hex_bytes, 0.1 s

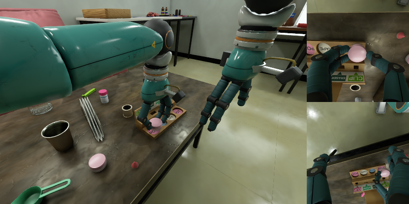R 181 199 260, 0 100 -1, -82 0 -57, 126, tips 0 -75 146, 12 74 147, -12 74 147. L 6 278 309, 0 100 -1, -70 -1 -72, 35, tips 0 26 145, 12 -26 146, -12 -26 146. Base. Head -34 34. Camera 337, 0 56 83, 100 0 0

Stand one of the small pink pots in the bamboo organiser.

800800800800800800000800800800800800800800800800800800800800800800D6E800800800800800800800800800800800800800800
